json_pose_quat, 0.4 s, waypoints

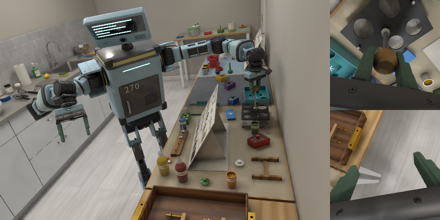R 516 -438 1200, 63 -13 -77, -19 -98 1, 90. L 487 536 1051, -4 0 -100, -9 -100 0, 32. Base. Camera 1475 -412 1682, -83 33 -45, 44 88 -17
{"right": {"position": [0.516, -0.438, 1.200], "rotation": [0.038, 0.936, -0.086, 0.340], "gripper": 0.090}, "left": {"position": [0.487, 0.536, 1.051], "rotation": [0.001, 0.999, -0.045, -0.019], "gripper": 0.032}, "base": [0.000, 0.000, 0.000]}

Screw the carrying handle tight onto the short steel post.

{"right": {"position": [0.518, -0.438, 1.199], "rotation": [0.039, 0.936, -0.086, 0.339]}, "left": {"position": [0.492, 0.536, 1.051], "rotation": [0.009, 0.896, -0.443, -0.014], "gripper": 0.029}}
